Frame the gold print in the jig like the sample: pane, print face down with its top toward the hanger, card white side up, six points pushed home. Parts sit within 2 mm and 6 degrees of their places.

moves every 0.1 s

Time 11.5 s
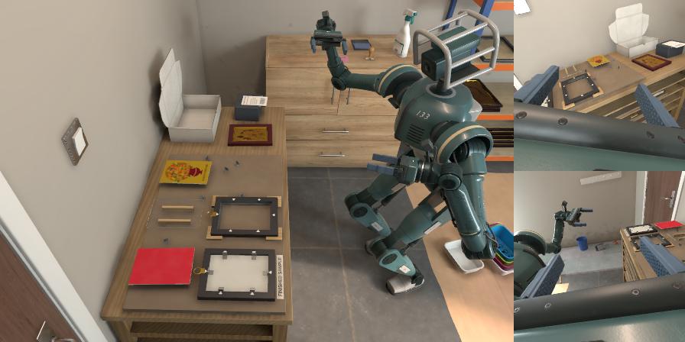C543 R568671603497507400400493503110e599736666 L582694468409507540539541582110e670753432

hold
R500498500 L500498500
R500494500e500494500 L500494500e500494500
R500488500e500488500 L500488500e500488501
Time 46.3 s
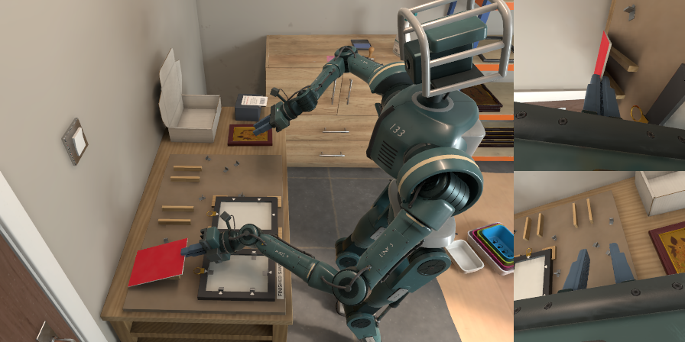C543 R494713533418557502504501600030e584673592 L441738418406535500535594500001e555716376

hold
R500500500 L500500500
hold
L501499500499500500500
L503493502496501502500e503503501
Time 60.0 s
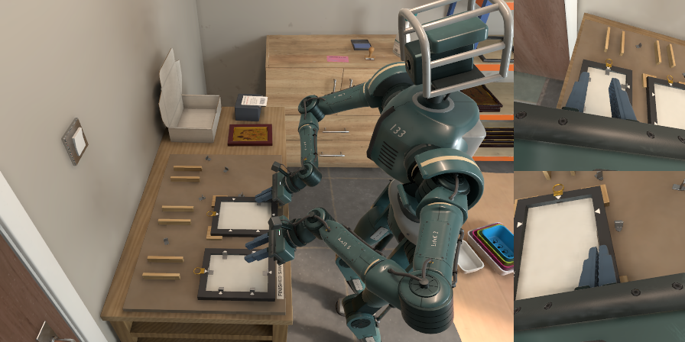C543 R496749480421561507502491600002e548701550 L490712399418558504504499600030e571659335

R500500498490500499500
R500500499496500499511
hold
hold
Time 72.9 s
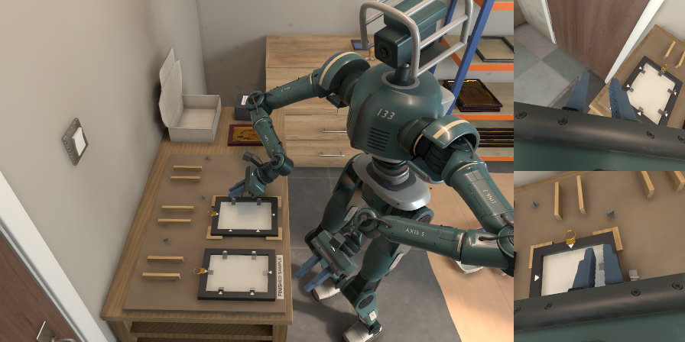C543 R474741480421562502502500600013e499698552 L524712376427558463454499589030e626659359

R501500503 B500497507
R501500502500501500500 B500498505
R501500502
hold
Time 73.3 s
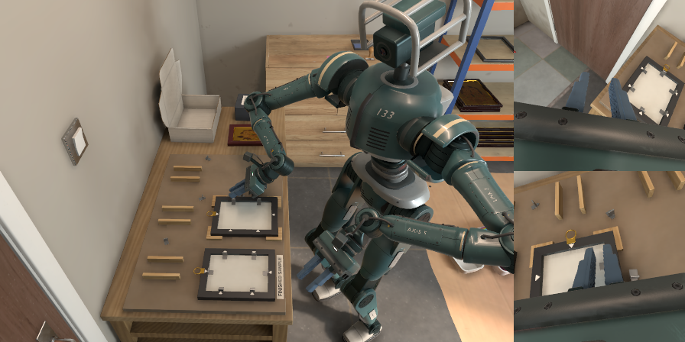C543 R474741480421562502502500600013e498698552 L525712376428558462453499588030e627659361

hold
hold
R497499507500505500531
R492499516500510500500
R485498530500519500500
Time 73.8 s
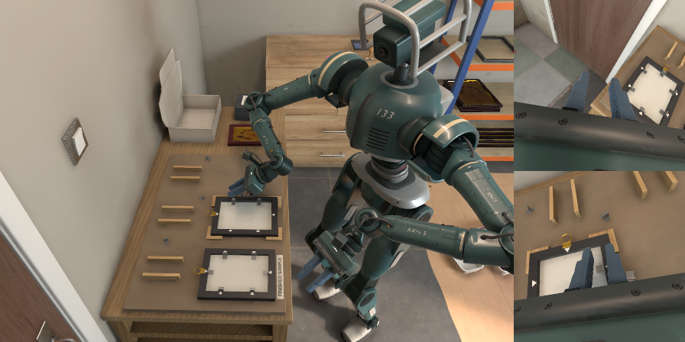C543 R473741483422562507509500600023e498698552 L525712376428558462453499588030e627659361

R481497542500526500500
R479496547500530500500
R480497546500529500500
R483498540500526500500e498493506
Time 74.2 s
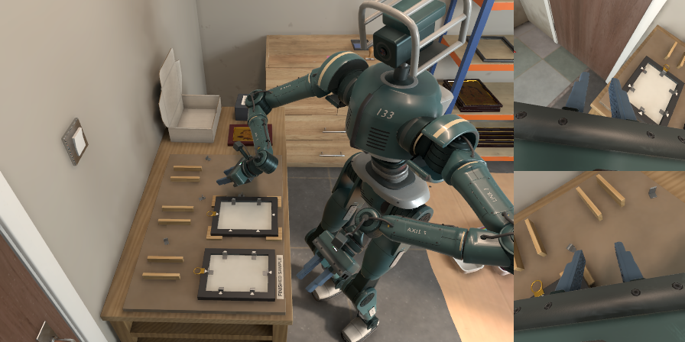C543 R464740501430562536546500589044e499698556 L525712376428558462453499588030e627659361

R485499537500524500500e492481505
R484500539500526500500e488472503
R481501546500530500500e490473504
R480502549500532499500e494481504
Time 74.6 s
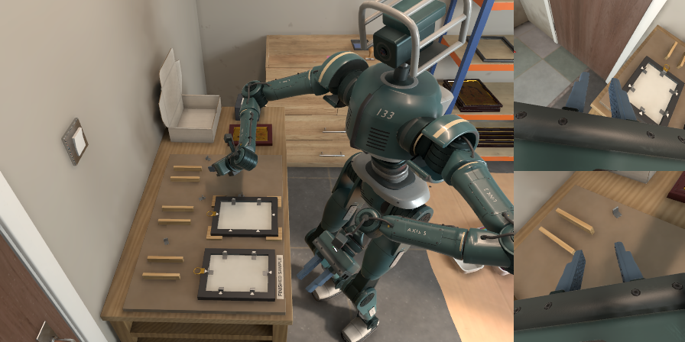C543 R457740518449562560576500565044e495689558 L525712376428558462453499588030e627659361

R481503549500533499500e497488504
R482505547500532500500e499495502
R483505542500529500500
R487504532500522500500
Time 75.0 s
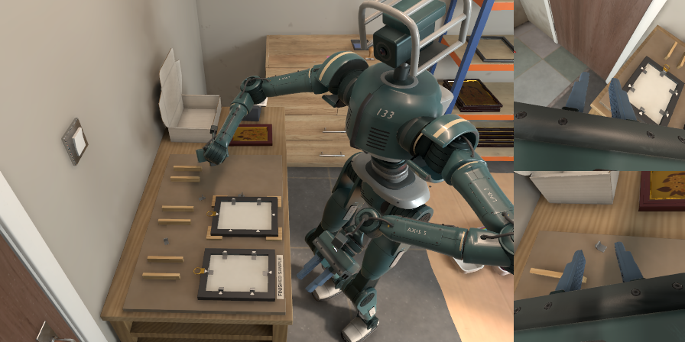C543 R450742537481562576597499525044e495686559 L525712376428558462453499588030e627659361

R492503521500515500500
R496502510500507500500
hold
hold
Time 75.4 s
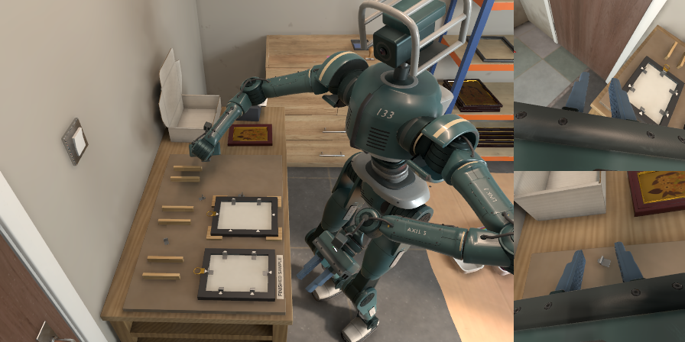C543 R447743543492562578599499511044e495686558 L525712376428558462453499588030e627659361

hold
R500505502501500500476
R499511505
R499517506
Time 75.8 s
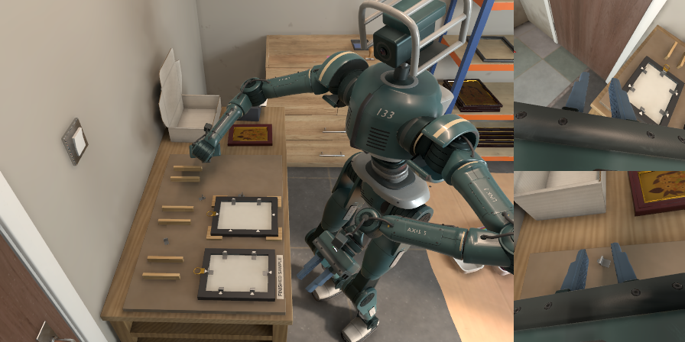C543 R447745544492561579599499511030e495687558 L525712376428558462453499588030e627659361

R498519507
R499517504
R499513502
R500507500
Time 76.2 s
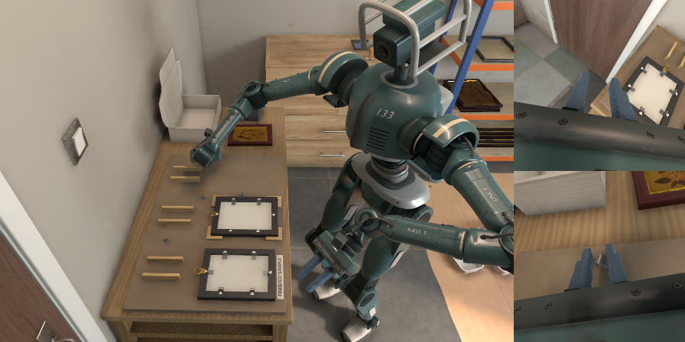C543 R447752546492561579599499511020e496690557 L525712376428558462453499588030e627659361

hold
hold
R500500500500500500480
hold
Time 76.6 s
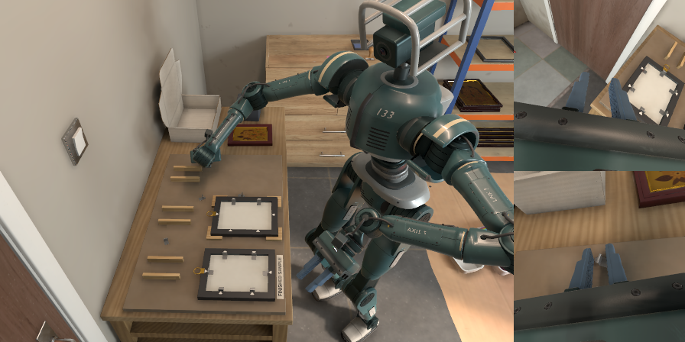C543 R447752546492561579599499511015e496690557 L525712376428558462453499588030e627659361

hold
hold
hold
hold
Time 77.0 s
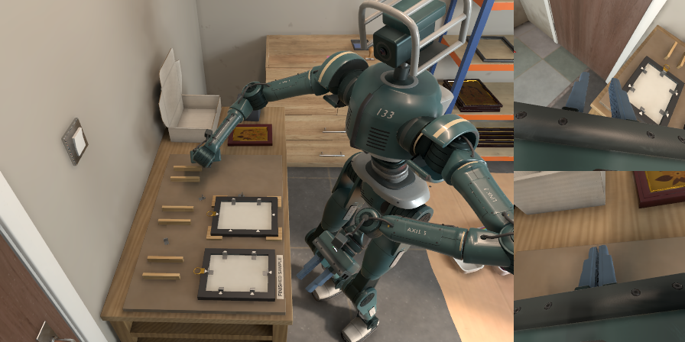C543 R447752546492561579599499511002e496690557 L525712376428558462453499588030e627659361

R500492500
R501483497499498500500
R504477484499492500500
R508477469500486500500
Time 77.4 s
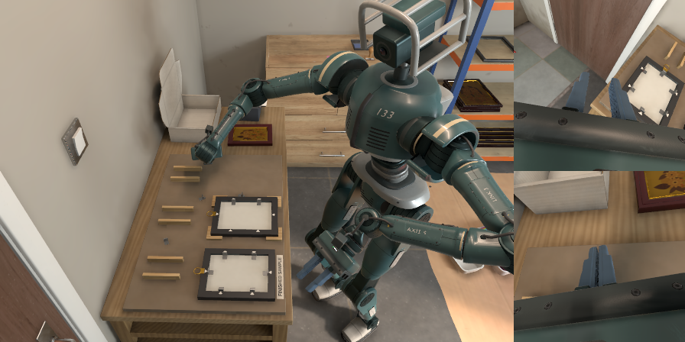C543 R448745542486562577598499519002e495688559 L525712376428558462453499588030e627659361

R512483454501479500500
R514491446501475500500e495497485
R515497444500474500500
R514499446500476500500
